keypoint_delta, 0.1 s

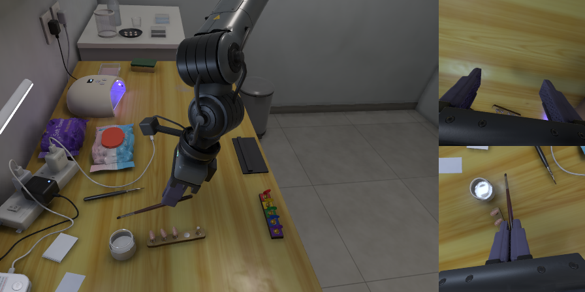R -64 443 384, -37 93 -3, -3 2 100, 7. L 71 425 52, -12 99 -2, 16 0 -99, 94. Base. Camera 540, 4 63 78, 100 -7 0

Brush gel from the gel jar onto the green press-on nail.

R452460470550515520561514506 L500500500499499499499499499 B500500500
